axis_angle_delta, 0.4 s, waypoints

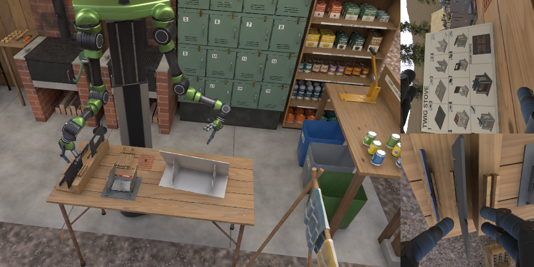R 414 -453 165, 22 5 -97, 46 88 15, 34, tips 0 -26 145, 12 25 146, -12 25 147. L 413 420 159, 53 -81 -24, -14 20 -97, 126, tips 0 75 145, 12 -74 147, -12 -74 147. Base. Camera 1963 -233 1565, -72 28 -64, 33 94 4

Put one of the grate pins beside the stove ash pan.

right position: 0.9 9.3 2.1; rotation: 0.55 0.72 0.43 2.9; gripper: 3.4; thumb: 0.0 0.0 0.0; index: 0.0 0.0 0.0; middle: 0.0 0.0 0.0
left position: 0.0 0.0 0.0
base: 0.0 0.0 0.0
